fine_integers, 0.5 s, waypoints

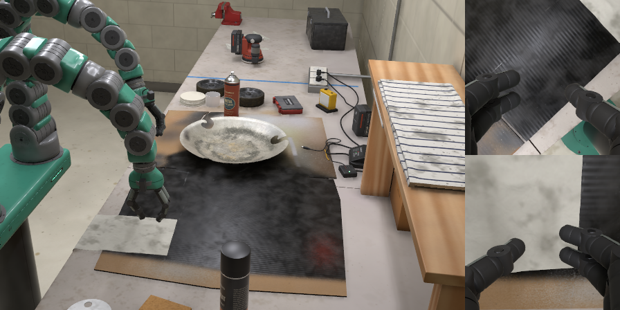R 593 -218 79, 7 2 -100, 100 5 7, 32, tips 0 -25 145, 12 24 147, -12 24 146. L 519 67 188, 33 -26 -91, -67 -74 -3, 41, tips 0 30 145, 12 -29 146, -12 -29 146. Camera 967 -1474 930, -11 88 -45, 99 13 3
59349,-21843,7871,21377,22486,898,3173,0,-2515,14528,1151,2370,14683,-1152,2368,14646,51868,6741,18804,27508,-10799,6179,4144,0,2990,14541,1151,-2870,14627,-1152,-2859,14639

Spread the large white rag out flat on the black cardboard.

60127,-21590,7698,21194,22516,742,3187,0,-2500,14524,1151,2390,14643,-1152,2432,14633,53483,9357,19488,27696,-9834,6115,4186,0,2999,14538,1152,-2848,14624,-1152,-2909,14676
